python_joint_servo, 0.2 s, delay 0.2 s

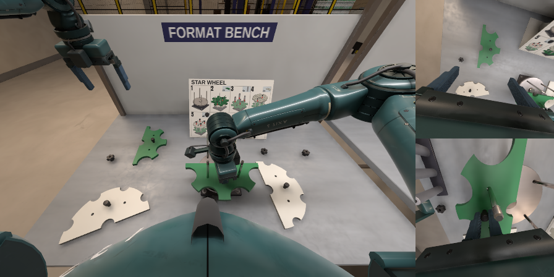R joints 98 20 -107 117 -90 81 -5, 343 -52 134, 2 -10 -99, 98 18 0, 17. L joints 131 43 -126 77 -64 84 25, 546 319 349, 14 0 -99, 0 -100 0, 110. Torso joints 412. Base. Head 0 45. Camera 111 0 542, 71 0 -71, 0 -100 0
right.servo_j([1.704, 0.358, -1.859, 2.038, -1.574, 1.406, -0.084])
right.gripper.move(0.017)
left.servo_j([2.289, 0.755, -2.195, 1.340, -1.122, 1.473, 0.433])
left.gripper.move(0.110)
torso.move(0.412)
base.move(0.000, 0.000, 0.000)
head.move(0.000, 0.785)

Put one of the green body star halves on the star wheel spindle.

right.servo_j([1.659, 0.343, -1.899, 2.033, -1.635, 1.377, -0.059])
right.gripper.move(0.000)
left.servo_j([2.291, 0.757, -2.196, 1.343, -1.123, 1.473, 0.434])
head.move(-0.001, 0.782)
